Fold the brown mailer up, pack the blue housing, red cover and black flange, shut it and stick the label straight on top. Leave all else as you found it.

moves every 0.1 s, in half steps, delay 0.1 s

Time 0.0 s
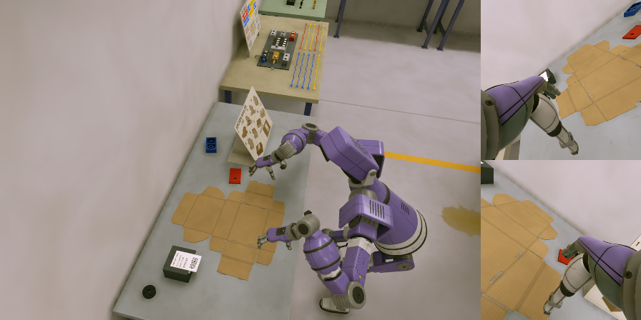C545 R538822548500600500403500524096t515488623i521606624m504606625r487607622e603797602 L545806438500600500597500475096t515512623i521394624m504394625r488393622e606801383

hold
R500494500 L500496500
R500482500e499510490 L500484500e506476497
R500468500e498510483 L501468498e512456495
R501458498e499496481 L503454499e516438493
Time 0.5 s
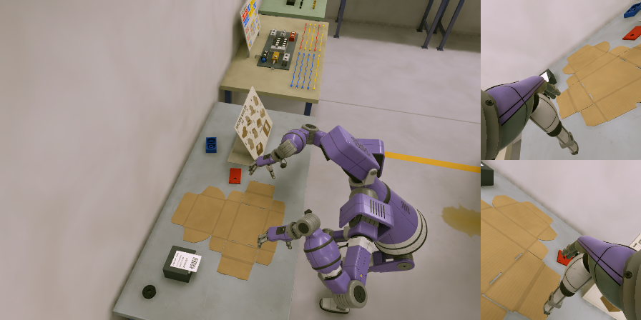C545 R538819548500600500403500524096t515488623i521606624m504606625r487607622e602797602 L545804438500600500597500476096t515512623i521394624m504394625r488393622e606798383

R502450501502500501500e499486481 L502450501500500500500e517426491
R500442500e497480480 L499442502e519414490
R500450500e500476484 L499448502e517426494
R500458500e501476487 L500458500e515438494
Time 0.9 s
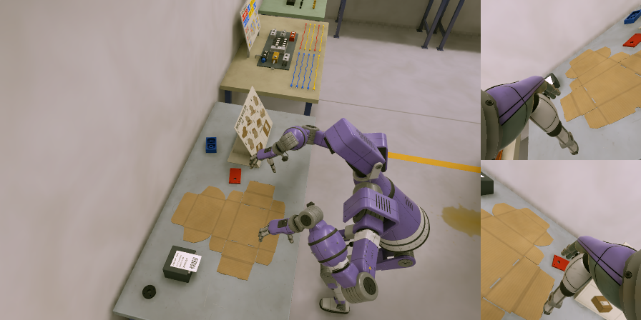C545 R539807548499600500403499524096t515488623i521606624m504606625r487607622e602795597 L545792438500600500597500476096t515512623i521394624m504394625r488393622e610782381

R498458499e501476487 L498458499e516434495
R500460500e501476487 L500458500e516434495
R500456500e502474485 L499454502e518428496
R500456500e501476482 L497456501e517424498
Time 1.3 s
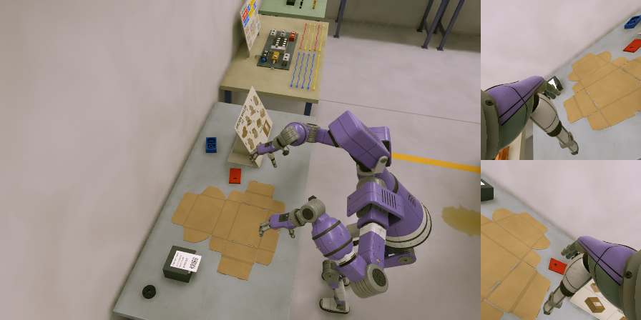C545 R539798548499600500403499524096t515488623i521606624m504606625r487607622e602789594 L545783438500600500597500475096t515512623i521394624m504394625r488393622e613767380

R500466500e503482483 L497466501e513440498
R500482500e504494484 L497478501e508464498
R498496499498500499500e502506485 Le503484499
Re500508491 L500500500
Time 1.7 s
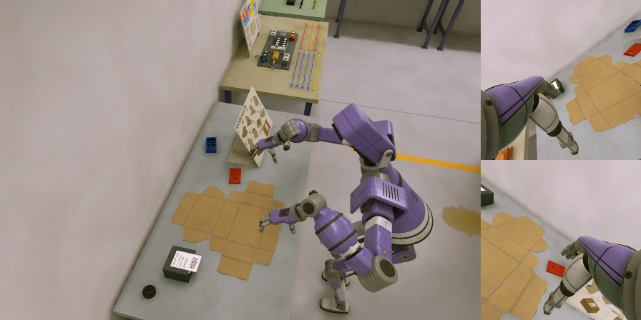C545 R539792548499600500403499524096t515488623i521606624m504606625r487607622e603786591 L545776438500600500597500476096t515512623i521394624m504394625r488393622e616753380

hold
hold
Rt504500500i500503499m500503500r500503499
Rt519511500i501508496m500516495r498516493
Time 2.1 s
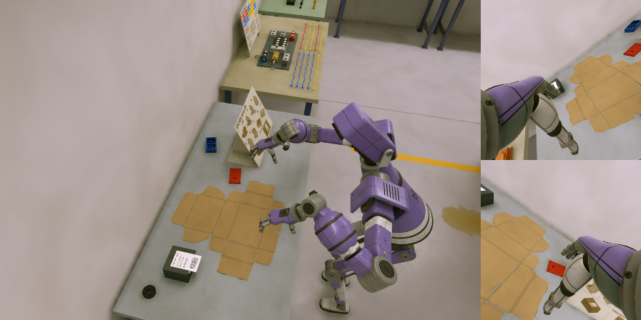C545 R538792548500600500403500524096t515488623i521606624m504606625r487607622e603787590 L545777438500600500597500476096t515512623i521394624m504394625r488393622e616754379

Rt519520502i502507497m500517495r497516493
Rt514536502i503507497m501516494r497515492
Rt507537498i502507497m501516492r498515491
Rt505540491i501507496m500515491r498514490
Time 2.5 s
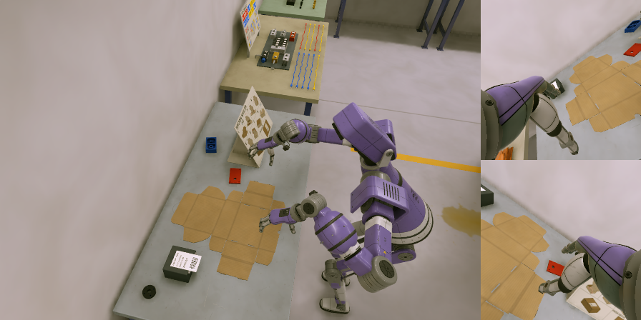C545 R538792548500600500403500524089t535516626i523613621m504626619r484626613e603787590 L545776438500600500597500476096t515512623i521394624m504394625r488393622e616754379

Rt504538485i501506496m500512492r498513489
Rt502534482i501506496m500508495r499511490
Rt499530479m500505497
Rt497523479i500507496m500504498
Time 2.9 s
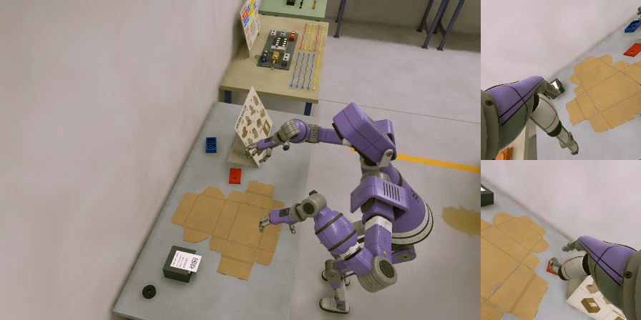C545 R538792548500600500403500524051t540563609i524617619m504642610r482644599e603787590 L545776438500600500597500476096t515512623i521394624m504394625r488393622e616754379

Rt499514482m500504498
Rt506508485i500506496m500504498
Rt508505489i501506496m500504498
Rt508504490i501506496m500504497
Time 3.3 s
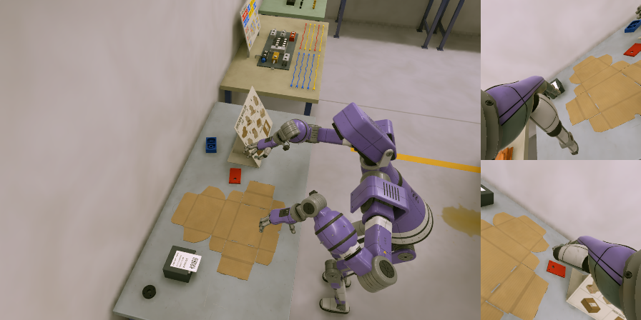C545 R538792548500600500403500524037t544583585i524623616m504647607r482645598e603787590 L545776438500600500597500476096t515512623i521394624m504394625r488393622e616754379

Rt507504490i501506496m500505496 B499503498
Rt506504490i501506495m500504496 B497508495
Rt504503492i501506495 B495514491
Ri500506495 B493520488
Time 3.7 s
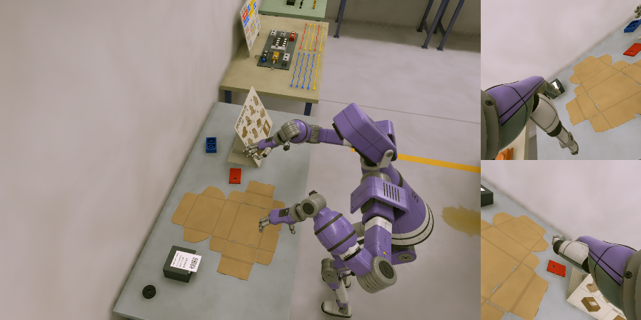C545 R539792547500600499403500525038t553589572i525630611m504653602r482645598e604787588 L544776438500600500597500475096t515512623i521394624m504394625r488393622e615754378

Ri500506495 B491525485
Rt501501499i500505495 B490529482
Rt501501498i501505495 B489531480
Ri501505494 B488533478
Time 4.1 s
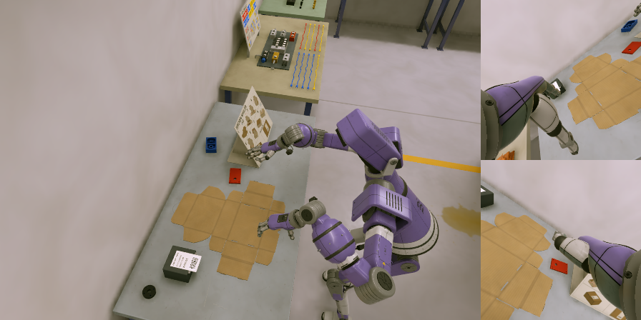C545 R543792541500600500405500530040t555590569i526636606m504653602r482645598e609787580 L543776431500600500595500470096t515512623i521394624m504394625r488393622e611754370

B488535477
Ri500505494 B488536477
B488535478
B488533479
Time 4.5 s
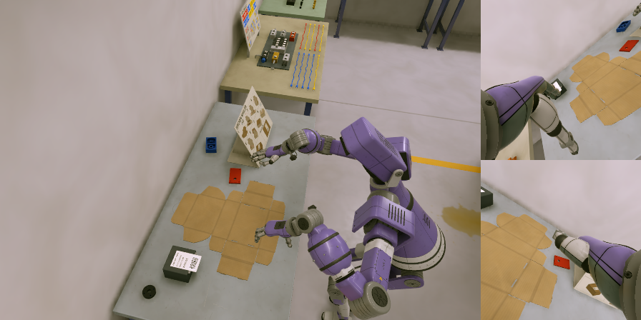C545 R547792534500600500407500537041t555591568i526639602m504653602r482645598e616787568 L540776424500600500593500463096t515512623i521394624m504394625r488393622e604754358

Ri501505494 B489530480
B491527483
Ri501505494 B492524485
Rt499500500i501504495 B493518488
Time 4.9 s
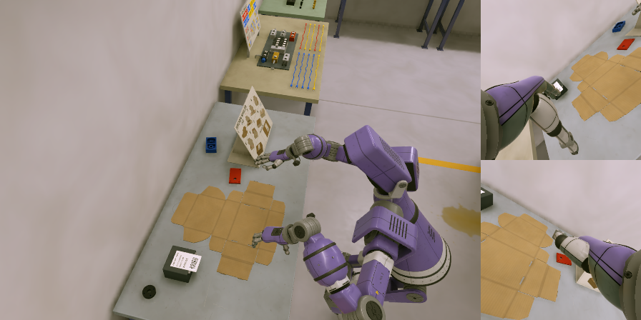C545 R551792527500600500409500542043t555591568i527643598m504653602r482645598e622787557 L537776418500600500591500458096t515512623i521394624m504394625r488393622e597754348

B495513491
Ri500500499 B497508495
hold
Rt499500500i499498502
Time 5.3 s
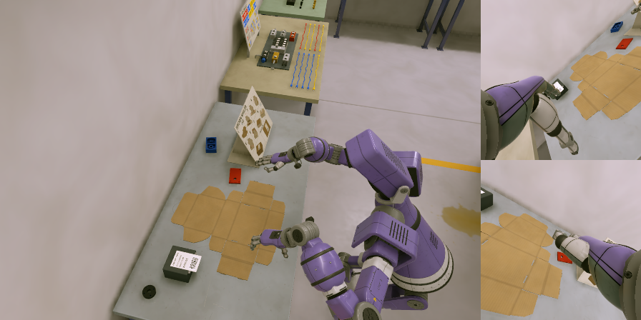C545 R552792524500600500410500544044t554590568i527645595m504653602r482645598e624787552 L536776416500600500590500456096t515512623i521394624m504394625r488393622e593754343

hold
R502500501
hold
Rt499500499
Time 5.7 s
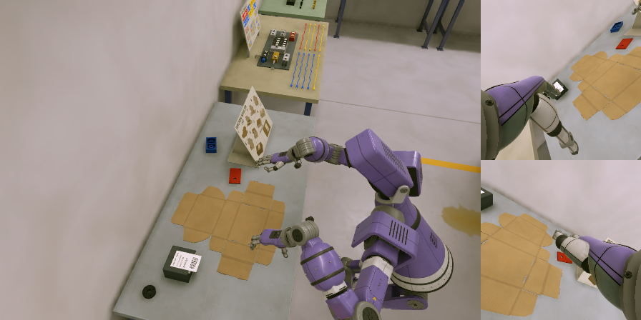C545 R552792524500600500410500544043t553590567i526644597m504653602r482645598e624787552 L536776416500600500590500456096t515512623i521394624m504394625r488393622e593754343

Rt499499499
Rt499499499
Rt501500500
Rt503501501
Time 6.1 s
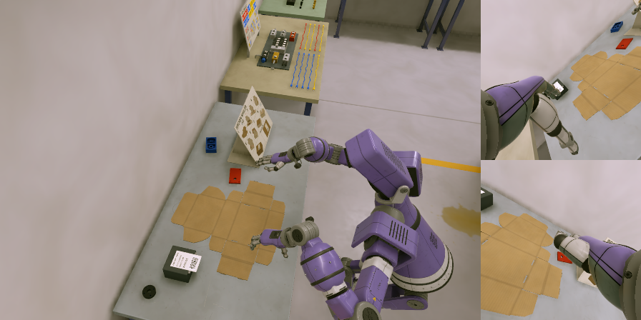C545 R552792524500600500410500544043t552590567i526644597m504653602r482645598e624787552 L536776416500600500590500456096t515512623i521394624m504394625r488393622e593754343

R499510506499496497500 L493510505
R492534523499484490500e521492523 L474534518496502500500
R487556541497474485500e528492527 L458556530493504501500
R482568552496468482500 L450570541493504501500
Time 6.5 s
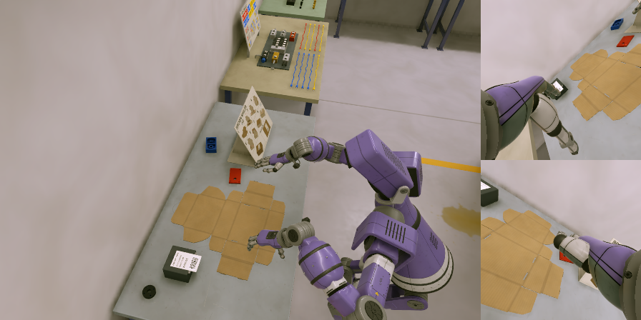C545 R552797527505600500407504537042t555591568i526644597m504653602r483645598e626786553 L532781418500600498589499455096t515512623i521394624m504394625r488393622e594746344

R477574554496464479500t502500500 L444576542493504501500
R475574553497464480500t501500500 L443578541495504502500
R474574554497466480500t499500500 L443578541495504502500
R472574555496466482500 L445576541494504503500
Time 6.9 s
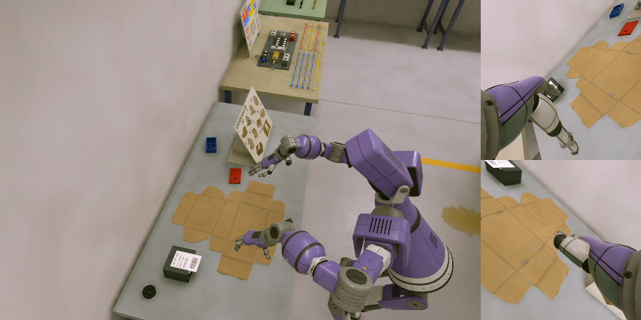C545 R547813539521598500403521511042t556591568i526644597m504653602r483645598e629787555 L520798427500600492588496452096t515512623i521394624m504394625r488393622e585730357

R469576551498468483500 L444576542494504503500
R470582541499474486500 L443576541495506502500
R476582530499480490500t501500500 L443576541493506501500
R484576516t502500501 L444578540492504502500
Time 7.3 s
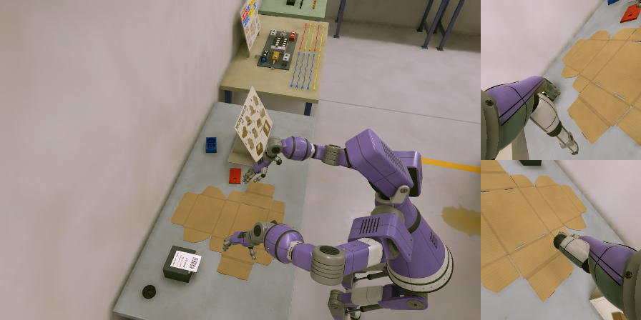C545 R542830549533594504406533489042t555591568i526644597m504653602r483645598e622786550 L508815435500599486586493449096t515512623i521394624m504394625r488393622e571729374

R492560507 L448580540494504503500e450558566
R497532501502500501500t499499500 L454584534496504503500e457580545
R498508499 L463584521496502503500e469572535
L478576511e477556533
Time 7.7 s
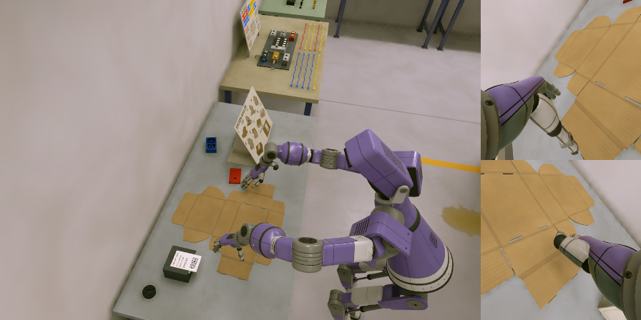C545 R540841551534594505407534487043t555591568i526644597m504653602r483645598e619789545 L498832443499598481584491447096t515512623i521394624m504394625r488393622e560740389

L488560505
Rt501501500 L496530500
Rt502501500 L498506499
hold
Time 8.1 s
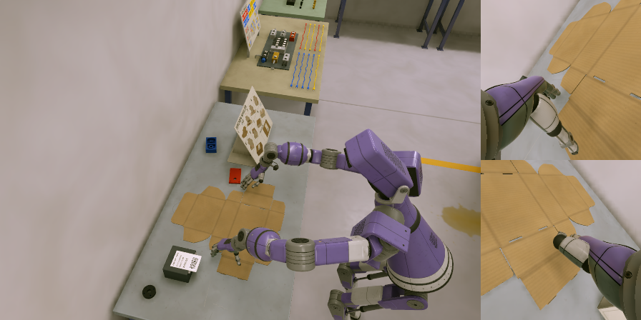C545 R540841551534594505407534487043t555591568i526644597m504653602r483645598e619789545 L496843444498598481584491447096t515512623i521394624m504394625r488393622e557749394

Rt499500500
R500506500 L500506500
R500520500 L500522500
R500534500 L499534502
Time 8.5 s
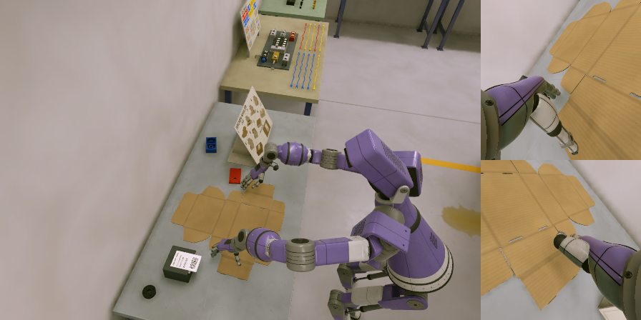C545 R540841551534594505407534487042t555591568i526644597m504653602r483645598e619789545 L496844444498598481585491447096t515512623i521394624m504394625r488393622e556749394

R501538503t501500500 L499536502
R501530503t502500500 L499528502
R502516501 L499516502
Rt499500500m499499502
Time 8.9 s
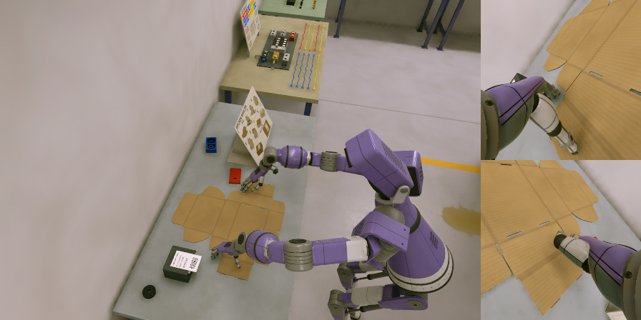C545 R540847551533594505407533487043t556591568i526644597m505654601r483645598e619791544 L495849445497598481585492447096t515512623i521395624m504394625r488393622e556753396

Rm499497503
Rm500496505
R502508497m500497503 L507510499m501498501
R509510489t501500500m500496504 L517506503m501497501
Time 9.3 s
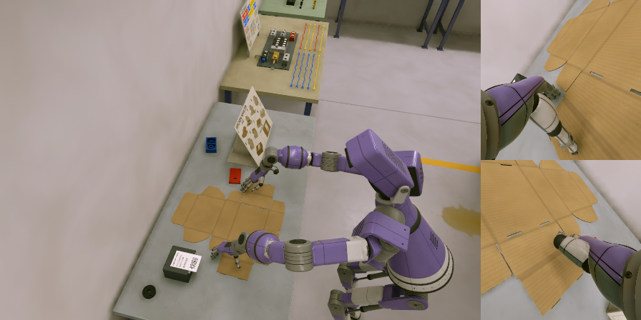C545 R540848551532595505406532487042t555591568i526644597m504654602r483645598e620792544 L495849445496598481585493447096t515512623i521395624m503395625r488393622e555754396

R521512482t502500500m500498502 L530504503
R540510481m503496503 L547504498i501500500
R555508483t499500500m509493507 L557504488m503503501
R562506484m512489511 L563504482m502504501
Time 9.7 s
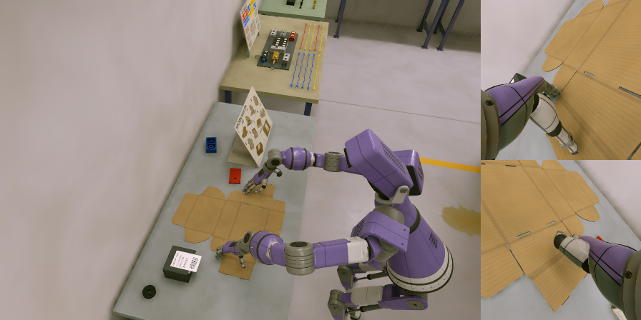C545 R545848548531595505406532488044t557591568i526644597m502656597r483645598e625796547 L502849445496598481585493447096t515512623i521393624m503389625r488393622e556753393

R564506483m512492509 L565504481m502505500
R565506481m509494507 L565504481m501506500
R564506483498496492500t501500500m503495506 L564504483m501506500
R564506483t502500500m498495506 L566504484499498497500m500504501
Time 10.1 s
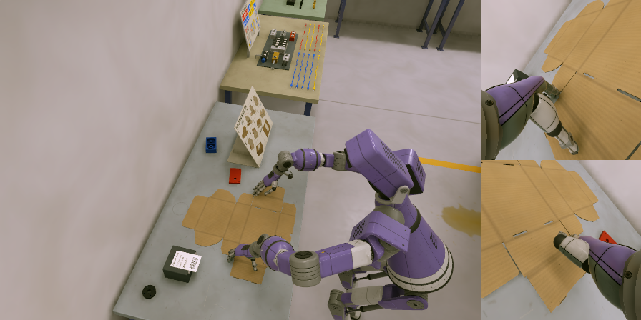C545 R558848544531595505406531488043t555591568i526644597m510656598r483645598e637801554 L515849441497598481585493448096t515512623i520393624m505393625r488393622e559752384

R565506481m493495507 L566504484i501501501
R565506481t499500500m491495507 L565504481
R564506483m492492509 L565504481i501502501
R565506486m496489513 L565504481
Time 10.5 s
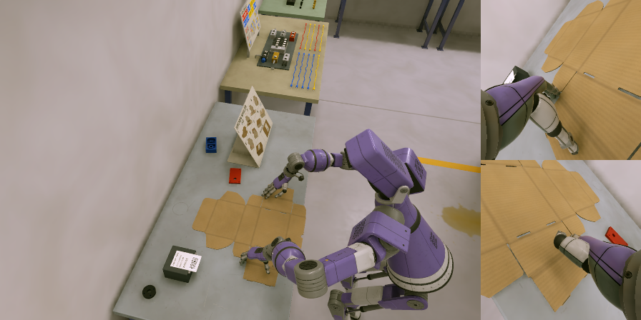C545 R571848541531595505406532486044t556591568i526644597m500658597r483645598e649803558 L529849437496598482585493448096t515512623i521394624m505394625r488393622e563753376

R562506487m503491511 L563504482m500503501
R558506486499498493500t501500500m511491511 L557504484
R547506490t502500500m513497504 L544504488i500502501
R527508492499498493500m513502497 L524504493498498495500
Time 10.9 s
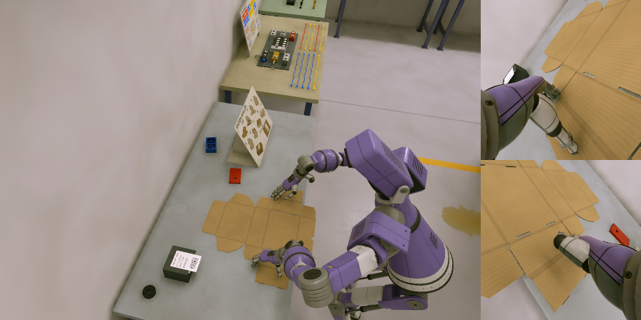C545 R582848538531595506406531486043t555591568i526644597m500655600r483645598e659804562 L541849434496598482585493448096t515512623i522394624m504394625r488393622e566755369

Rt499499500m513505493 Lm500502500
Rm513504493
Rm512504493
Ri501499501m505504493
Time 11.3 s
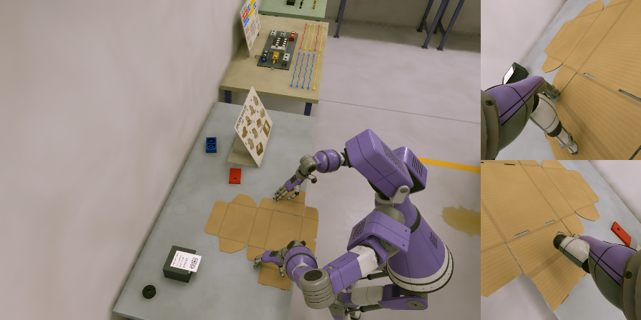C545 R584849538532595505406532486046t555591568i526644596m509659595r483645598e662804562 L543849434498598481586492449096t515512623i521395625m504393625r488393622e566755369

R497504498t501501500m500503494 L498504499 B498499500
R491504500t502501500i501497503m494501498e486494501 L494504499i500499500m501503501 B496499500
R487502499t501501500i501496504m490495506r499501498 L488504500i501499500 B493498500
R484502500t499500500i501496506m488488515r499503495 L484506500i501499500 B491498500
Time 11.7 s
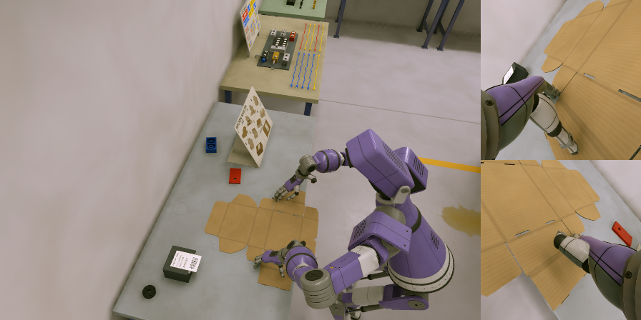C545 R584849538532595505407533486046t556591568i527644596m506661591r482645598e661803562 L543849434498598481586492449096t515512623i521395624m504393625r488393622e567755369

R481504501i502495506m497491512r500502497 L481506501 B489497499
R477506503m502492510r500499501 L477506501m500503501 B487496499
R476506505i503498503m507492511 L476506503 B486496499
R477506503t501500500i503500500m510491511r500498503 L476504503 B486496499
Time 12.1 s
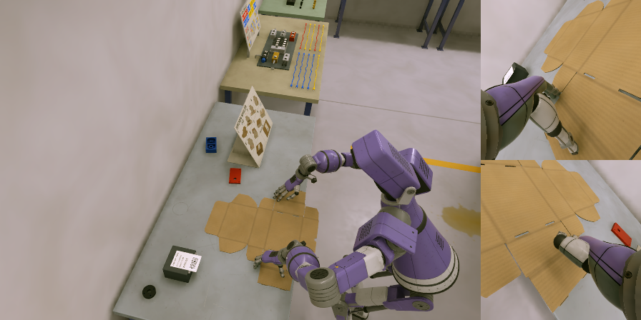C545 R584848537531595505406532485043t555591568i527641599m501657598r482646596e662803560 L543849434498598482586492449096t515512623i521394624m504393625r488393622e571754369

R476508503t502500500i501502497m511487513 L474506502 B486496499
R476508503i500504495m511494507 L474506502i501500500m501504501 B486496500
R480510503t499500499i498503496m510501498 L476506503m501504501 B487497500
R482510499t498500500i498500500m508505493 L478506502 B488497500
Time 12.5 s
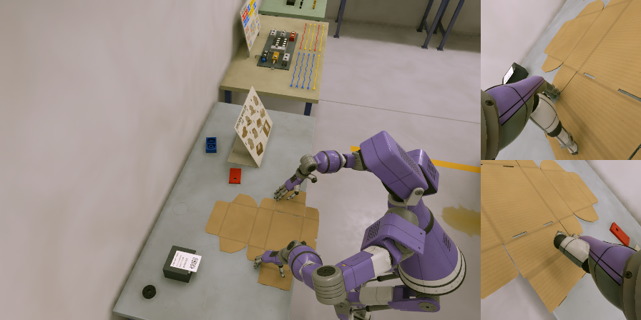C545 R584848538531595505406531487043t557591568i529644596m507655601r482645598e663803557 L543849434498598481585492449096t515512623i521394624m504392625r488393622e576753371

R482508499m505504493 L481506501m501505501 B489497499
R485506498m501504493 L487504499 B491498499
R488504498t501500500m496504493 L491504500m501506501 B493498500
R492504498t502500501i500498503m492504493 L493506501
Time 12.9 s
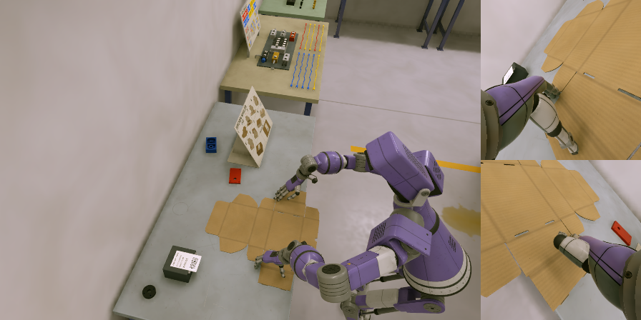C545 R585849537532595505406532487046t555591568i527644596m508659594r482645598e664803554 L544849433498598481585492449096t515512623i521393624m504393625r488393622e580753372

Rt501500500i500497504m491504493 Li500501500m500505501 B499499500
Rt499500500i502496505m492502495
Ri503498502m500498504
Ri503501498m505492511 Li500501500
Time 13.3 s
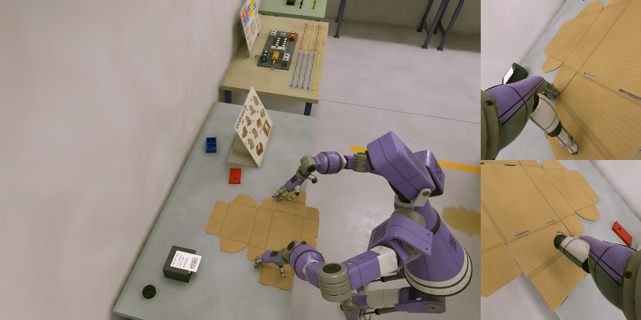C545 R585849537532595505407533486047t555591568i526644597m498662589r482645598e664803554 L543849434498598481585492449096t515512623i521395624m504395625r488393622e580753373

Ri504503495m506492512 Lm501502501
Rt501500500m505491511
Rt502500500i501500499m507490512 Li500502501
Ri498498503m509488513 Li500503501m501501501
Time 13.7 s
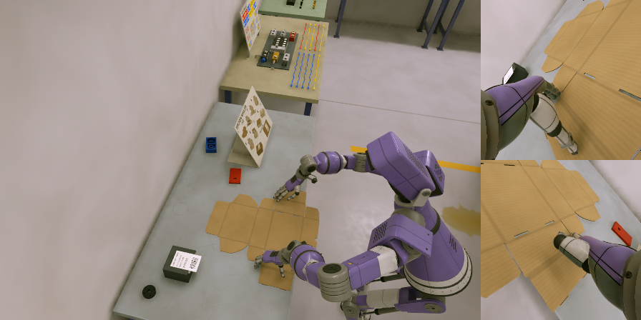C545 R585849537532595505406532486046t555591568i530646593m502658596r482645598e664803554 L543849434497598481585493449096t515512623i521396624m504395626r488393622e580753372

Rt499500500i497498504m510489513 Li500500501
Rm509489512 Li500501501m501500501
R503500499500500500500m507489512 L503500499500500500500i500499500m501500500
R515502494i499500500m504487513 L514502496
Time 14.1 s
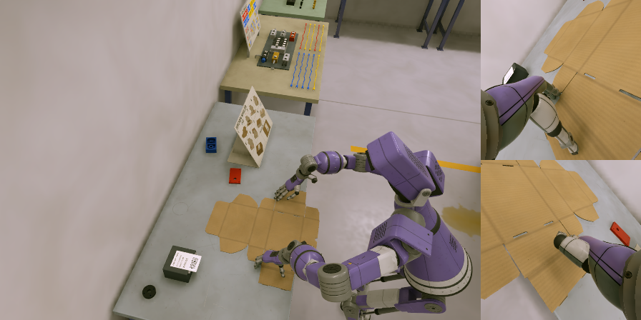C545 R584848538531595505406531487043t555592568i527644596m508655600r482645598e664803554 L543849434497598481585493449096t515512623i521396625m504395626r488393622e580753372

R530506491498498495500t501500500i500501499m499489511 L526504494m500499500
R540508490500496491500t502500500i500501498m493493507 L535504490499500497500i500499499
R544510490m490495504 L541504488m499500500
R542510491500498491500t499499500m489497502 L535504490497500496500i500498499
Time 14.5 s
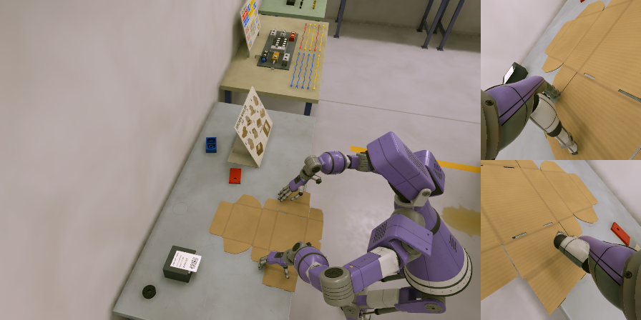C545 R590848536530595506406531486042t556591568i527644597m504653603r482645598e668803556 L549849432497598482585493448096t515512623i521396625m504392626r488393622e582753370

R536510493i500503496m494496503 L530506491
R523508497m501495505 Li501496499m501502500
R510506499499500493500i501504494m510492510 L508504498m501503500
Rt501501500i501504494m513491511
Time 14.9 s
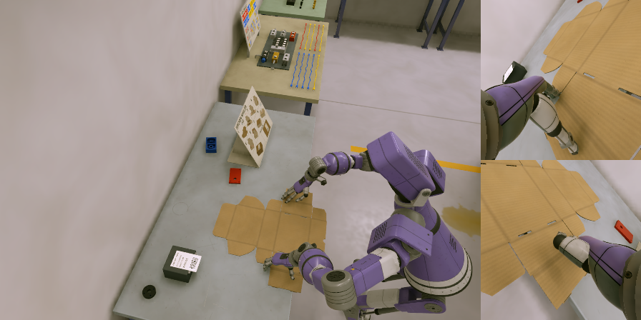C545 R595849535531595506406532485045t555591568i527644596m497656598r482645598e673804557 L553849431497598481585493449096t515512623i520395624m503391625r488393622e583754367

R505506498t502501500i501503496m513492510 L503504499i501498499m501504500
R505502498t501501500i500502497m513490511 L501500498i502498499m501504501
R497472501498496495500t499500500i500500499m513489512 L501474498499498497500
R491442504498492495500m513487513 L500446500
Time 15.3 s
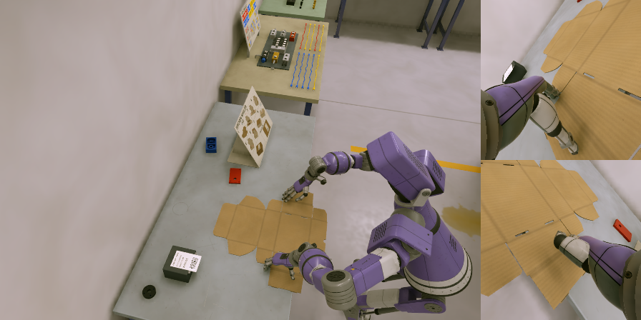C545 R595847535532595505406532486043t556592568i527646594m505653602r482645598e673804557 L554849431498598481586492449096t515512623i521395625m504395625r488393622e583754367

R500438504497488496500m504495504 L500442512501504498500i500497499m500499500
R520454502496486500500m494505495 L503460524504514497500i499498499m500498500
R551474499494482503500t501500500i500503496m491509491 L506478542505524498500
R579494494490478506500t502500500 L509492553505532498500
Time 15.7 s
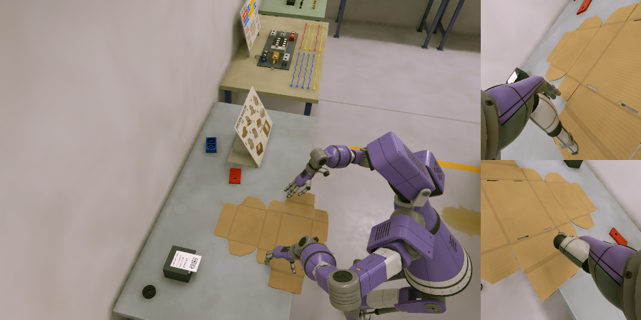C545 R597836536531595506408532477039t555591568i527644597m510648608r482645598e672799559 L554838434498599483582492443096t515512623i521396625m504394626r488393622e585749365

R595504489487474507500t501500500m496504496 L511498559506534497500i500497499
R600508485487472507500t499500499i500502498 L510500560507534495500
R603508484486472508500 L510502560507536495500
R600508485486472508500i500500499e609438517 L511502559508536498500
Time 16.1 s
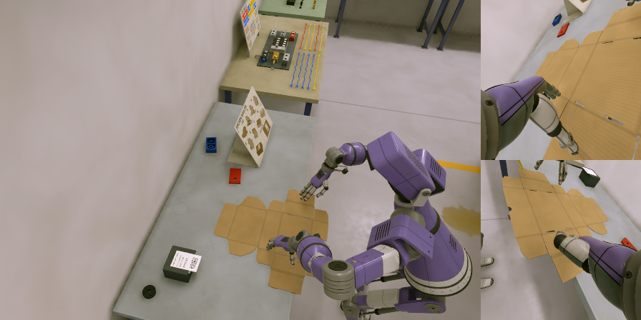C545 R617837533525597504413524457043t556591568i527646594m504654602r482645598e692796564 L556838448497599488565493424096t515512623i521396625m504394626r488393622e582746371

R598508484486472508500i500498502 L511502559508536498500
R598512481486474508500t501500501 L510502560507536495500
R589520476486476508500t502500501 L510502560507536495500
R582532468486480508500t501500501i500499501 L510502560508536498500e486486558
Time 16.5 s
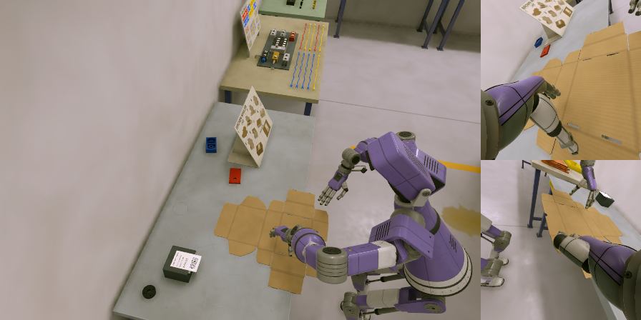C545 R638839529517598499422513438043t556591568i527644596m504654602r482645598e714780567 L559838461498600494541496409096t515512623i521396625m504394626r488393622e578743382

R565550458487490511500t499500500 L510504556508534498500e488488562
R546564450487500511500 L510508551507532495500e492476576
R526570448490508510500 L506514542506524497500e492500555
R514574446490512510500 L501520535504518500500e489540512
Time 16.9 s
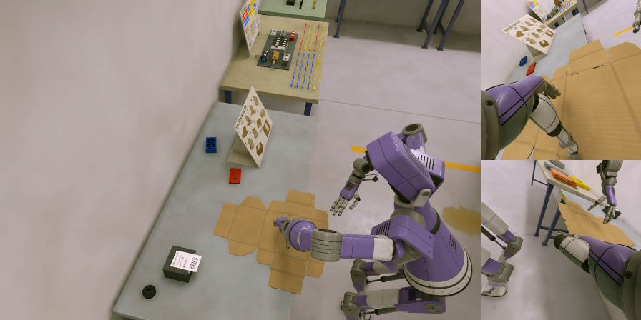C545 R650850519510599491425501433042t555591568i527643597m504654602r482645598e722768566 L561839473499600500518500402096t515512623i521396625m504394626r488393622e576738397

R501570445491512509500t501500500 L501530519503512499500
R484562447492512510500t502500500 L502542505
R462548454492510510500t501500500 L501548498500502500500
R438530463495508509500t499500500 L502540497
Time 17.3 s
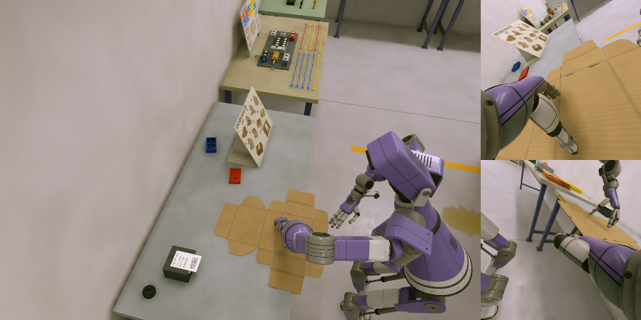C545 R648865507502599484420491441042t556591568i527643597m504654602r482645598e723783563 L562847476500600502511502401096t515512623i521396625m504394626r488393622e573747399

R423520469496506507500 L498532495
R423512473496504507500
R436506480497502505500r500500499
R465502492t501500500r501501498e483526490 Lm499499501e499548465
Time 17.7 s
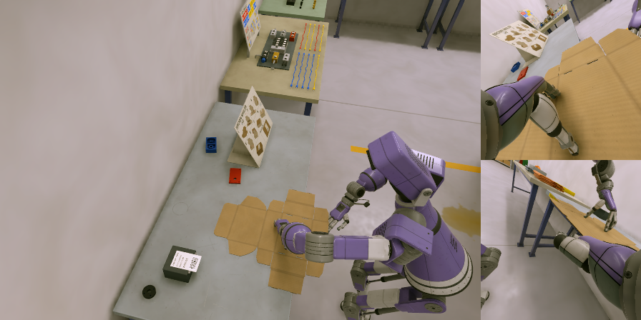C545 R632869500496598480418485444042t555591568i527643597m504653602r482645598e717802556 L561850477499600503510503401096t515513623i521396625m505394625r488393622e573749401

Rt502500500m501500499e495506502 L502522492
Rt501500500m501502497r500501500 Lt500497501
R497498501t499499500m501502496
R497498501500500500500 Lm499500501
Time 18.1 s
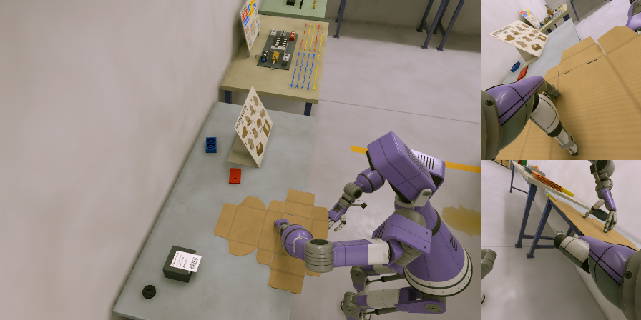C545 R630869500495598480418484445042t556591568i527643597m505654601r483646596e714805555 L561850477499600503510503401096t515513623i521396625m505393625r488393622e573754396

Rm500500499 Lt500497501
Rm499499502r500501499
Rt501501500m498495507 Lm498500501
R501490494t502501500
